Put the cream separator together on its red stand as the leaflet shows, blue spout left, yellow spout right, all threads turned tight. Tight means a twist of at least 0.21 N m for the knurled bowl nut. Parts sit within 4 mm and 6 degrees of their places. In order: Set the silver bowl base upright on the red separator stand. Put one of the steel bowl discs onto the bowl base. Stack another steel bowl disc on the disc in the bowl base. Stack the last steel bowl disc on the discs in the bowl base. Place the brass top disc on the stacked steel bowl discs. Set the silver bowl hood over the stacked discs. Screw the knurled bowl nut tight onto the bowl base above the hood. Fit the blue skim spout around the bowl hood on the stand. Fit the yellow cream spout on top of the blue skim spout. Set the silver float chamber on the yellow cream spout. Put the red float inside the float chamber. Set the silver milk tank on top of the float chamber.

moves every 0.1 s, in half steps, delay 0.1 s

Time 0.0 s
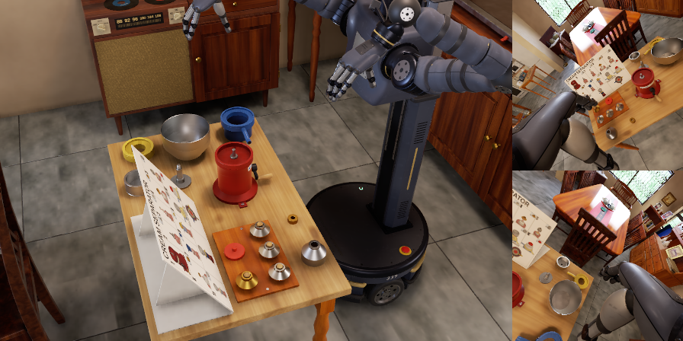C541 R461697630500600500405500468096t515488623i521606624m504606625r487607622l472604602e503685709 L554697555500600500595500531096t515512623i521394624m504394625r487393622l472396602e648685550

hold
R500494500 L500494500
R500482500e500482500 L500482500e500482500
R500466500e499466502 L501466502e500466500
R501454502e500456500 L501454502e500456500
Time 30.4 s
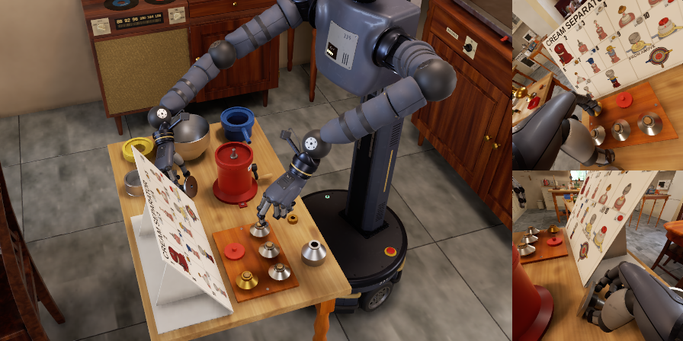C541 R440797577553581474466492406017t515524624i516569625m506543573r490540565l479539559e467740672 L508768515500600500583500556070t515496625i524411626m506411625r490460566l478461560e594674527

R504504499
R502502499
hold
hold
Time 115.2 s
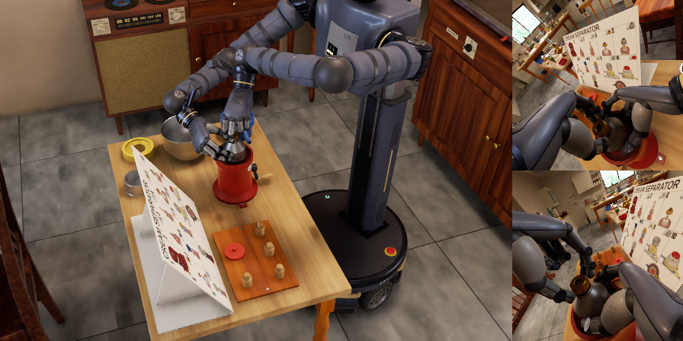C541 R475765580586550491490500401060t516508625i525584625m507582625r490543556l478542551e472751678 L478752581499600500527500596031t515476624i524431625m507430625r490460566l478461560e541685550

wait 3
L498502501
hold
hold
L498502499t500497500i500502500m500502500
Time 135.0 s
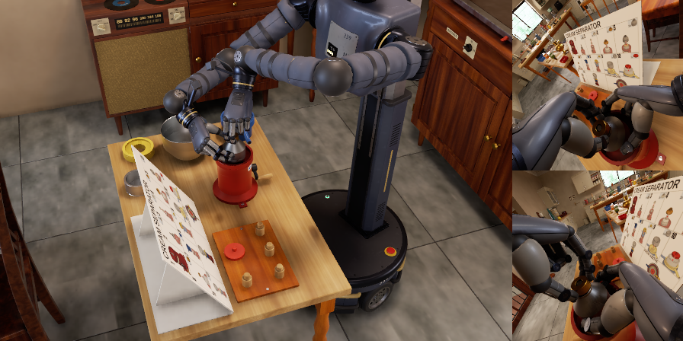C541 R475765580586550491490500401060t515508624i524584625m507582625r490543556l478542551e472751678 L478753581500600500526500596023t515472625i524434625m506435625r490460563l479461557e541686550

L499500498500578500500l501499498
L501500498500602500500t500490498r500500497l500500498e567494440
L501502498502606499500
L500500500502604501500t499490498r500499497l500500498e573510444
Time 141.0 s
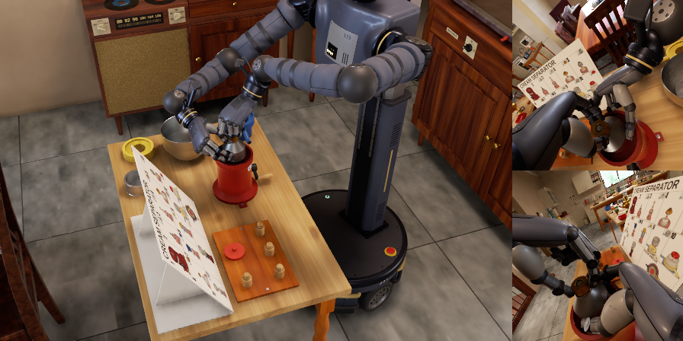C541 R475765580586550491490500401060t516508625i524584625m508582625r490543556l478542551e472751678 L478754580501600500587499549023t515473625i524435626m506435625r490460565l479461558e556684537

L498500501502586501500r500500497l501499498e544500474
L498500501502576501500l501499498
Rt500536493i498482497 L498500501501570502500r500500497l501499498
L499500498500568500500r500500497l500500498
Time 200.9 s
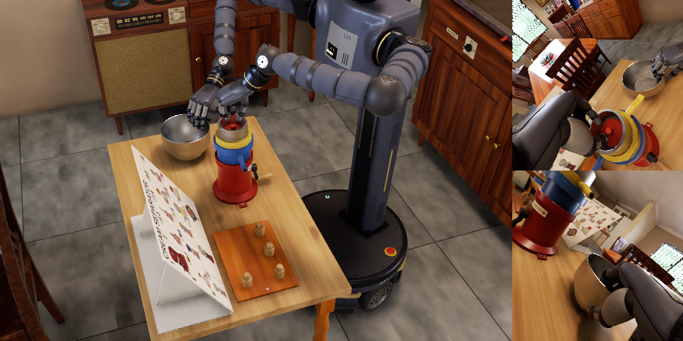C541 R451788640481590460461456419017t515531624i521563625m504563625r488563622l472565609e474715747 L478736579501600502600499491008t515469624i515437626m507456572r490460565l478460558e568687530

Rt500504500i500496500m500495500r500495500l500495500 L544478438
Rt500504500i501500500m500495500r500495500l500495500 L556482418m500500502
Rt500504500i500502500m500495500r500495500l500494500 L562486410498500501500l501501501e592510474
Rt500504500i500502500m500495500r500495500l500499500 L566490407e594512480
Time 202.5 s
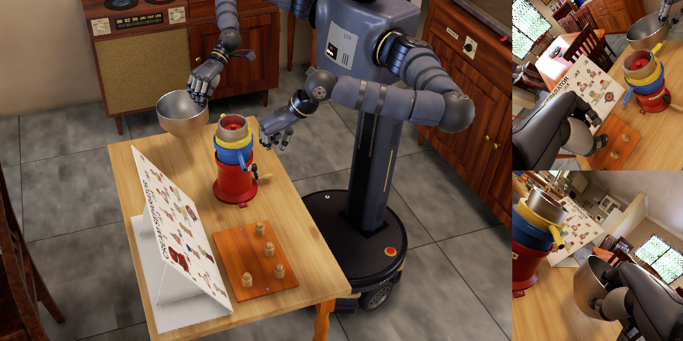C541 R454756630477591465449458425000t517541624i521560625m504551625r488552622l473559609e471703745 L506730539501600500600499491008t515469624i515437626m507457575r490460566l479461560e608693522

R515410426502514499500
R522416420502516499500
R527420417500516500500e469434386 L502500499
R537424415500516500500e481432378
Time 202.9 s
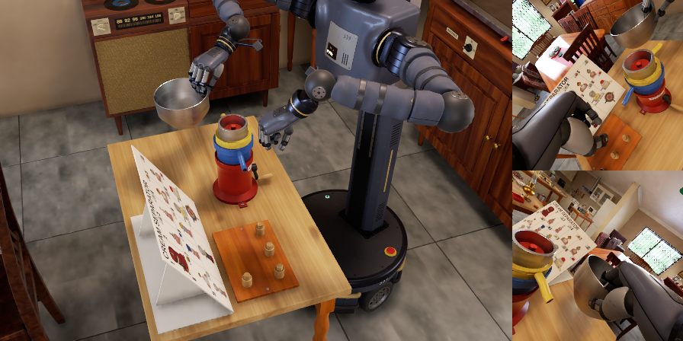C541 R458737613475592470440461430000t517541624i521560625m504551625r488552622l473559609e462691725 L506730539501600500600499491008t515469624i515437626m507457575r490460566l479461560e608693522

R548430418500514500500e494436378
R563438424500514500500e507440379
R576446433501516502500t498514494l500499500e519442377
R589456441502516499500e531446377
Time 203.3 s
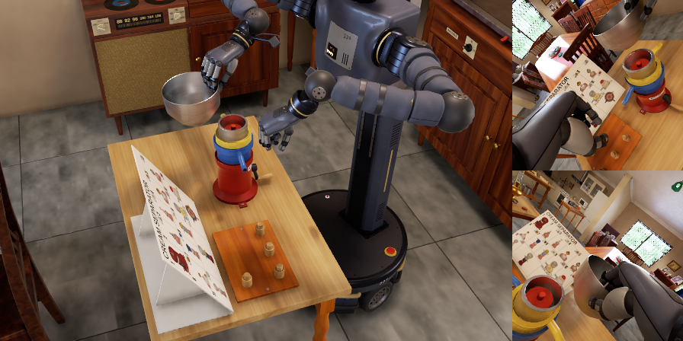C541 R469723596472592474432462438000t517541624i521560625m504551625r488552622l473559609e460676698 L506730539501600500600499491008t515469624i515437626m507457575r490460566l479461560e608693522

R597466449502514499500e541452383
R595480461500512500500e545464394
R584494472500512500500e543476409
R556506485500508500500e531490436
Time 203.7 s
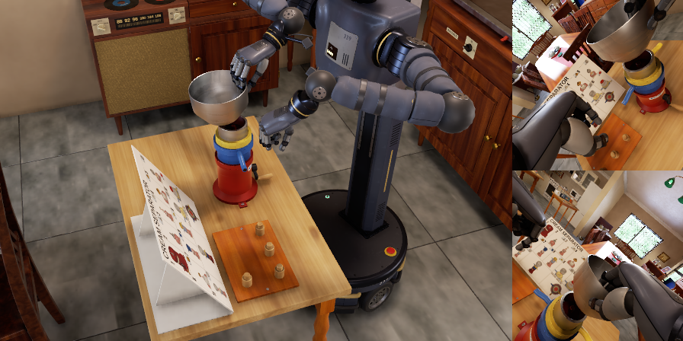C541 R490717586471593478425463445000t517541624i521560625m504550625r488552622l472559609e469666672 L506730539501600500600499491008t515469624i515437626m507457575r490460566l479461560e608693522

R529512493500504500500e516500464
R510510499e506502486
R501504502t497514494l500498499
hold
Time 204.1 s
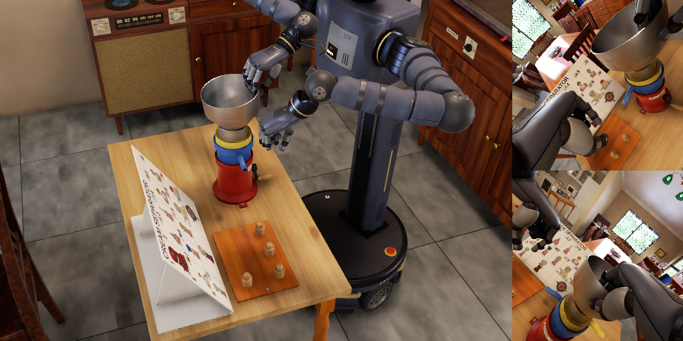C541 R496719584471593479423464447000t517541624i521560625m504550625r488552622l472559609e473665663 L506730539501600500600499491008t515469624i515437626m507457575r490460566l479461560e608693522

hold
hold
hold
R500502500501500504500
R499504498
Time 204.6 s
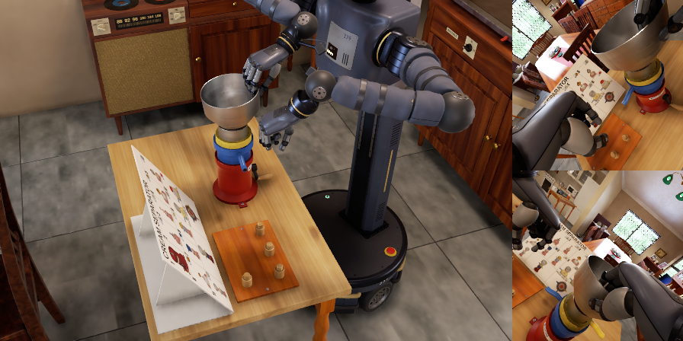C541 R496719584471593479423464447000t516541624i521560625m504550625r488551622l472558609e473665663 L506730539501600500600499491008t515469624i515437626m507457575r490460566l479461560e608693522

R501506498501500504500
R501508498
R498506499
R495504497
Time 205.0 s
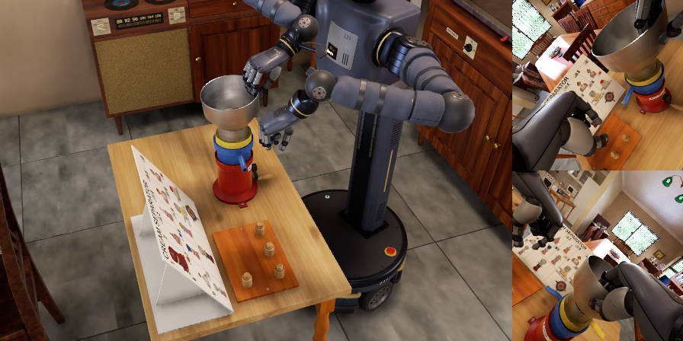C541 R496721584469593480424463447000t516541624i521560625m504550625r488551622l472558609e474666661 L506730539501600500600499491008t515469624i515437626m507457575r490460566l479461560e608693522

R498504501497500503500
R506506505496500507500t496514495l500499500
R510510505495500510500
R510510505493500511500
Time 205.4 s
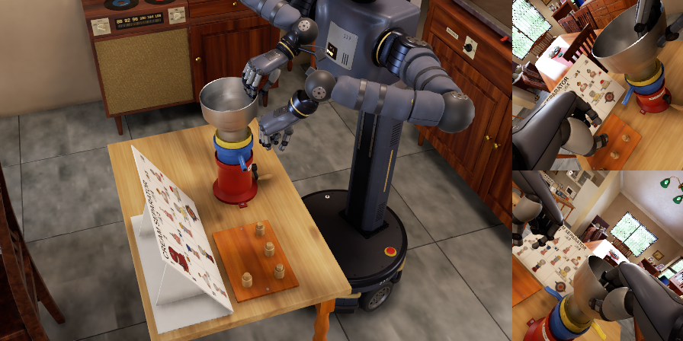C541 R495723584467592479425461447000t516541624i521560625m504550625r488551622l472558609e474667661 L506730539501600500600499491008t515469624i515437626m507457575r490460566l479461560e608693522

R506508505494500508500
R503506503
hold
R501500502
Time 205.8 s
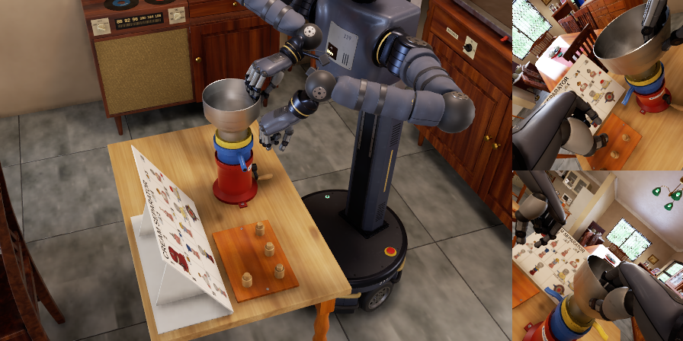C541 R497725584463589475427455449000t516541624i521560625m504550625r488552622l472559609e475667658 L506730539501600500600499491008t515469624i515437626m507457575r490460566l479461560e608693522

hold
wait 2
R500500500t497511496i500495499m501497499
Rt499504499i500498500m500499500l500499500
Rt500499500i500501500m500501500r500501500l500501500
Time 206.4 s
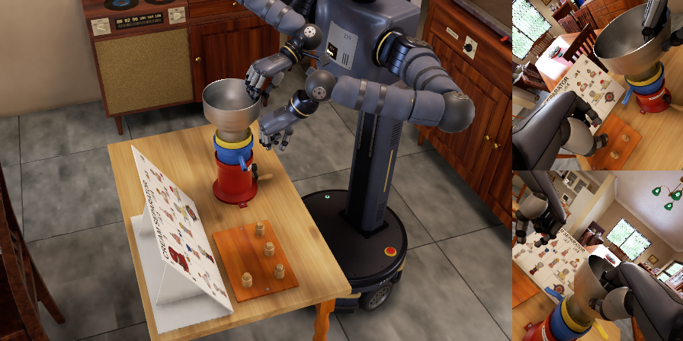C541 R497725584463589476427455449000t516541624i521560625m504551625r488552622l472559609e475667658 L506730539501600500600499491008t515469624i515437626m507457575r490460566l479461560e608693522

Rt500498500i500502500m500502500r500503500l500503500
Rt499497500i500503500m500504500r500504500
Rt499496500i500504500m500504500r500505500l500505500
Rt499485500i500513500m500514500r500514500l500509500
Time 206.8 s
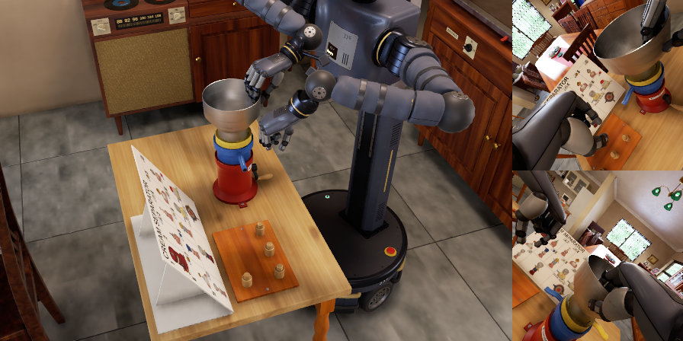C541 R497725584462589476427455449005t516538624i521563625m504554625r488555622l472561609e475667658 L506730539501600500600499491008t515469624i515437626m507457575r490460566l479461560e608693522

R501500502t499479500i500520500m500518500r500522500l500515501
Rt500474500i500525500m500527500r500527500l498523500
Rt500478500i500520500r500520500l500519500
Ri500510500m500517500r500514499l501511499
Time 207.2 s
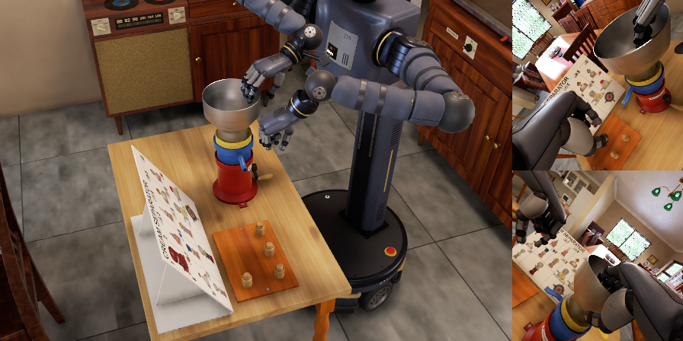C541 R497725584462589476427455449052t515515625i521587626m504577626r488580622l471582610e475667658 L506730539501600500600499491008t515469624i515437626m507457575r490460566l479461560e608693522

R500500500i500501500
Ri500496500l501503499
Rr500501500l500503499
hold
hold
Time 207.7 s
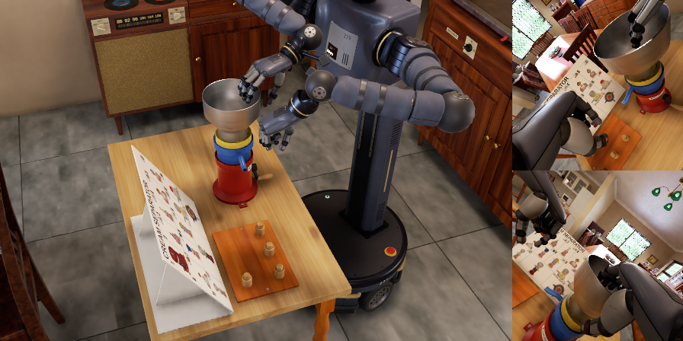C541 R497725584462589476427455449070t515505625i521589626m504589626r488590621l473592608e475667658 L506730539501600500600499491008t515469624i515437626m507457575r490460566l479461560e608693522

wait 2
R500498500
R500486500
R500472500
R501448502e506470521
R494430506e506462534
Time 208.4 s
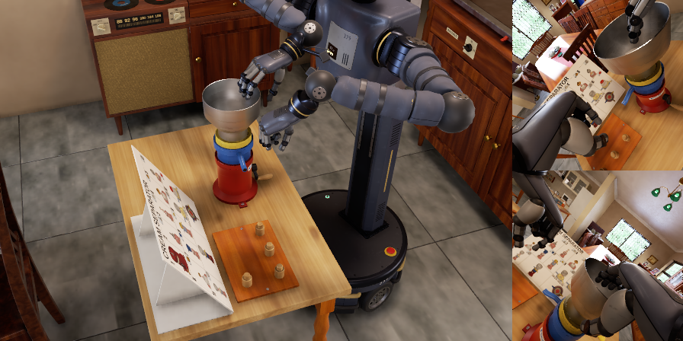C541 R497721584462589476427455449070t515505625i521589626m504589626r488590621l473592608e475666659 L506730539501600500600499491008t515469624i515437626m507457575r490460566l479461560e608693522

R467430523
R435444541
R412468554
R402490561e461522612
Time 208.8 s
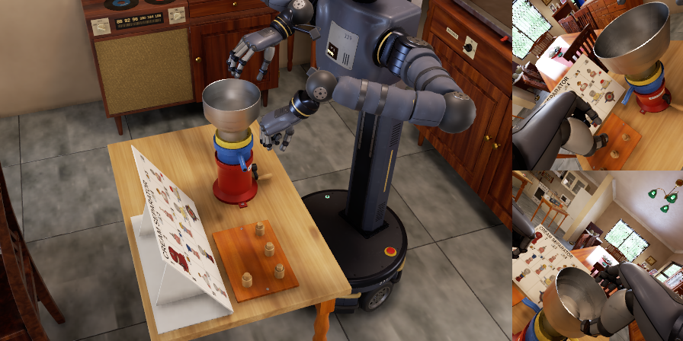C541 R487707590462589476427455449070t515505625i521589626m504589626r488590621l473592608e472661673 L506730539501600500600499491008t515469624i515437626m507457575r490460566l479461560e608693522

R400506562e468530612
R406510560e475538608
R416512555e482540598
R426514546e490536578
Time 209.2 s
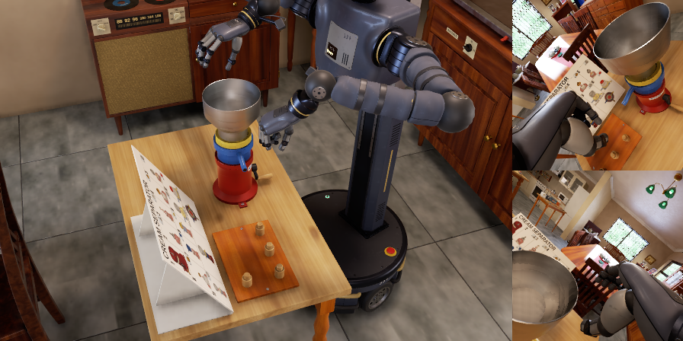C541 R468707602462589476427455449070t515505625i521589626m504589626r488590621l473592608e464667698 L506730539501600500600499491008t515469624i515437626m507457575r490460566l479461560e608693522

R445512533502502499500
R469508520
R488502508500500500500
R498500501
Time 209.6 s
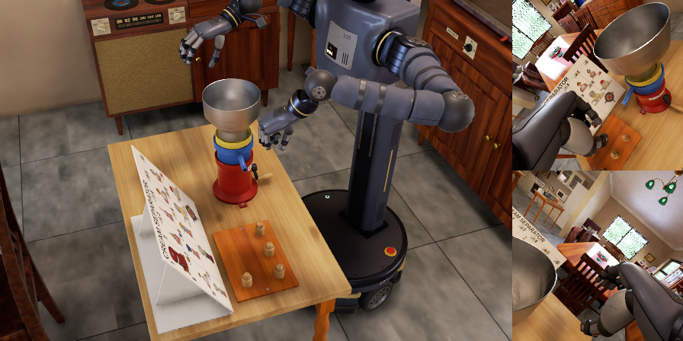C541 R455710610463590476426456449070t515505625i521589626m504589626r488590621l473592608e463673710 L506730539501600500600499491008t515469624i515437626m507457575r490460566l479461560e608693522

hold
hold
hold
hold
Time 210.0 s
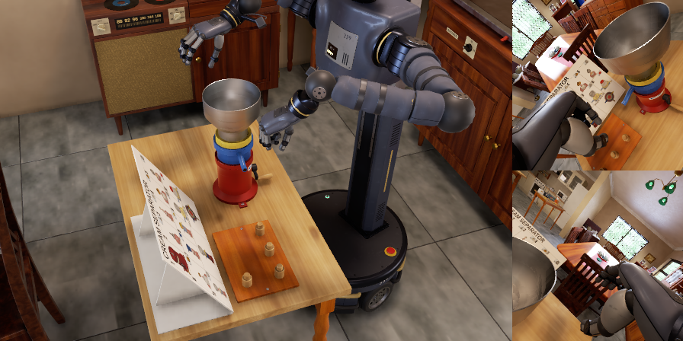C541 R455710610462590476427456449070t515505625i521589626m504589626r488590621l473592608e463674711 L506730539501600500600499491008t515469624i515437626m507457575r490460566l479461560e608693522

hold
hold
hold
hold
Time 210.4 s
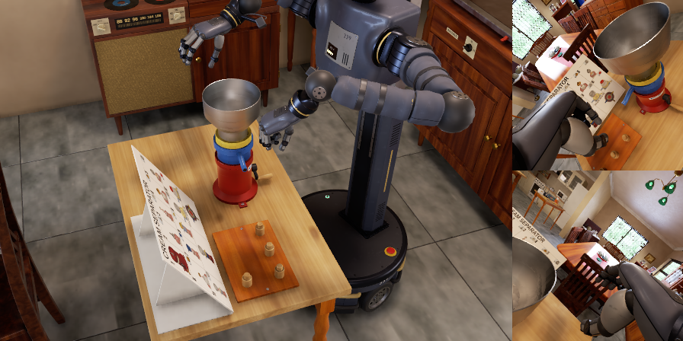C541 R455710610462590476427456449070t515505625i521589626m504589626r488590621l473592608e463674711 L506730539501600500600499491008t515469624i515437626m507457575r490460566l479461560e608693522

done
